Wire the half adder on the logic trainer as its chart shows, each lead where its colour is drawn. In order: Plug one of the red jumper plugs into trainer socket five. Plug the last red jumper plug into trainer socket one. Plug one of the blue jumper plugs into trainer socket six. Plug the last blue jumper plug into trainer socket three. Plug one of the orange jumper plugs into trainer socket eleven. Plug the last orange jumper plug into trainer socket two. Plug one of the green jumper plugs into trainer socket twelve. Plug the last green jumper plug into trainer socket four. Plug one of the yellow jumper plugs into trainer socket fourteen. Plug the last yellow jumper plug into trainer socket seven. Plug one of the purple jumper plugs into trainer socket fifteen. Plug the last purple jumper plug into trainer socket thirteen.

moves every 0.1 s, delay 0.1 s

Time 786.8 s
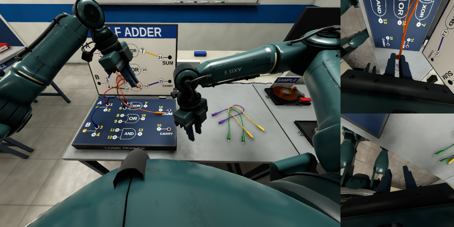C549 R524598307524594476570500571029e584531323 L462575344526596495519500598011e406548290 E487550

L466531478506515522500e475488486
L466533478508515522500e477495485
L468536480509516523500e481502486
L471540482511517523500e483506486
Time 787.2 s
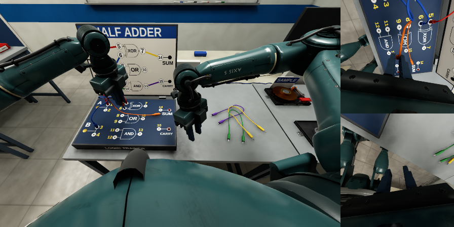C549 R524598307524594476570500571029e584531323 L448590334492600504542500591011e396545284 E487550

L476544486513517523500
L481544489514517522500
L488536492512514516500
L493525496509510510500
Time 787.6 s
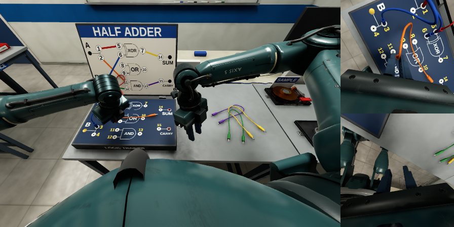C549 R524598307524594476570500571029e584531323 L439607329465590527563501578011e392550279 E487550

L498513498505505505500
L500504500502501502500
hold
hold
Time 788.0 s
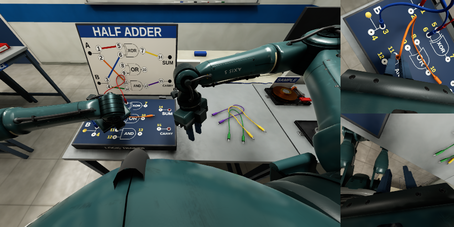C549 R524598307524594476570500571029e584531323 L438611328462586533566500575011e392552279 E487550

hold
hold
hold
hold
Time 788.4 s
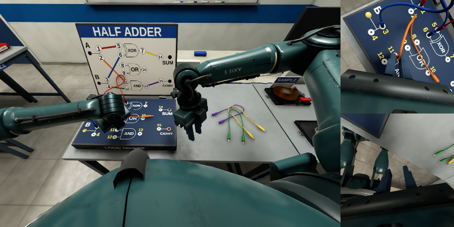C549 R524598307524594476570500571029e584531323 L438611328462587533566500575011e392552279 E487550

hold
hold
hold
hold
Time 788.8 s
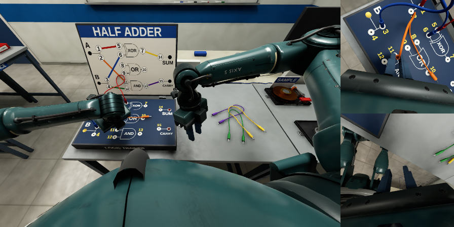C549 R524598307524594476570500571029e584531323 L438611328462587533566500575011e392552279 E487550

hold
hold
L499500500
L496502500
L494505500
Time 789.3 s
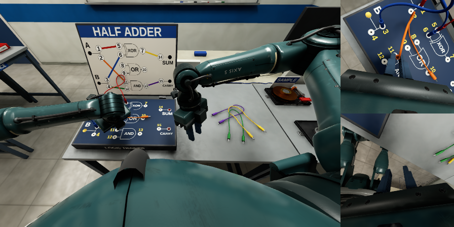C549 R524598307524594476570500571029e584531323 L438611329462587533566500575011e392552279 E487550

L495510500500500499500
L498513501
L500514501
L501514500
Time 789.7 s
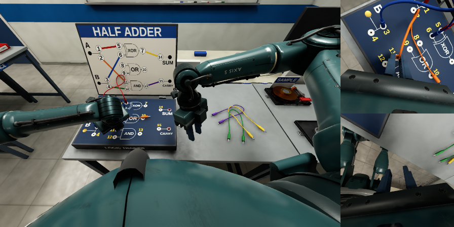C549 R524598307524594476570500571029e584531323 L436615329463587533566500575011e391555277 E487550

L500512500
L500509500
L500509500500500500500
L499510500
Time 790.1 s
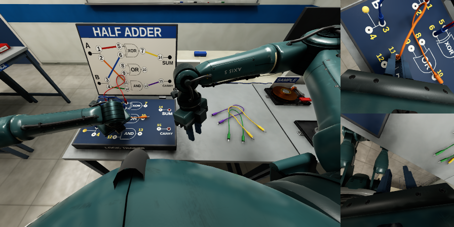C549 R524598307524594476570500571029e584531323 L436618329462586534566500575011e392556278 E487550

L499510499
L499511499
L499511498
L499510498
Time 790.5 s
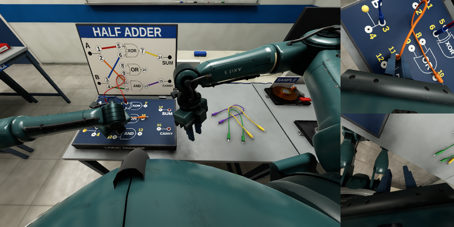C549 R524598307524594476570500571029e584531323 L436619329462586534566499575011e392557278 E487550

L499511498
L499512497
hold
L499513497
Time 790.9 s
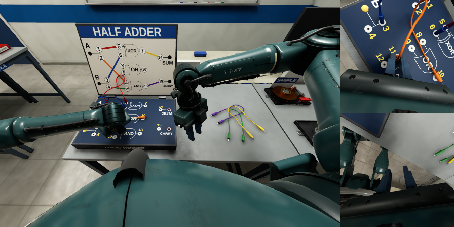C549 R524598307524594476570500571029e584531323 L436619329462585535566499575011e392557278 E487550

hold
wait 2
L499502501499500499500
L499502501498500499500
L499500502498500499500
